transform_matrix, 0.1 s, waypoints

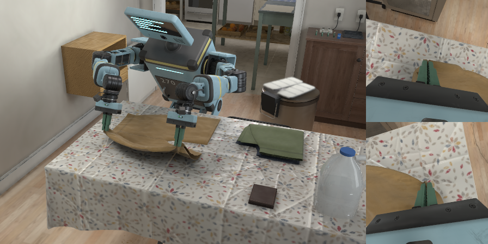R 708 -25 842, 39 6 -92, 17 -99 1, 4. L 738 370 897, 43 7 -90, 17 -99 0, 3. Base. Camera 1928 1040 1690, -78 -43 -45, -49 87 2
right matrix: 0.904 0.167 0.395 0.708 0.157 -0.986 0.058 -0.025 0.399 0.009 -0.917 0.842; gripper: 0.004
left matrix: 0.887 0.168 0.430 0.738 0.152 -0.986 0.072 0.370 0.436 0.001 -0.900 0.897; gripper: 0.003
base: 0.000 0.000 0.000

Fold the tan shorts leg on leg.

right matrix: 0.899 0.166 0.405 0.697 0.155 -0.986 0.059 -0.029 0.409 0.010 -0.912 0.859; gripper: 0.002
left matrix: 0.909 0.180 0.375 0.719 0.165 -0.984 0.072 0.366 0.382 -0.004 -0.924 0.925; gripper: 0.000
